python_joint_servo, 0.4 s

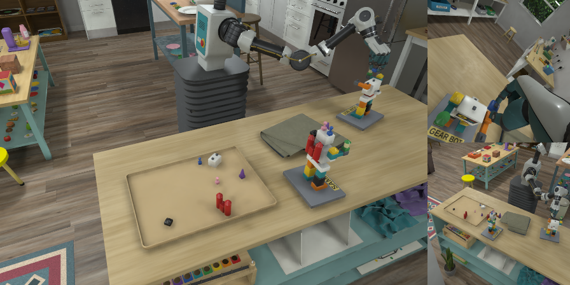R joints 70 41 66 -9 -106 40, 498 -643 279, 1 -2 -100, 21 -98 2, 7, tips 16 33 124, 16 65 125, 7 45 63, -10 43 56, -22 42 51. Torso joints 262. Base. Camera -637 -1500 833, 30 73 -62, 92 -39 -1
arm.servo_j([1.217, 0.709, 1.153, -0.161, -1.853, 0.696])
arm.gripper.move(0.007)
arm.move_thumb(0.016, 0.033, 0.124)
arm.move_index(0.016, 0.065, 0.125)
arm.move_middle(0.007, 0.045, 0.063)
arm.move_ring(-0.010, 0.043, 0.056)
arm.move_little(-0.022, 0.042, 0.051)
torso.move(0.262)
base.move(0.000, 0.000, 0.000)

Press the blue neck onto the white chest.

arm.servo_j([1.196, 0.693, 1.135, -0.103, -1.775, 0.645])
arm.gripper.move(0.000)
arm.move_thumb(0.018, 0.046, 0.121)
arm.move_index(0.018, 0.051, 0.121)
arm.move_little(-0.021, 0.041, 0.051)
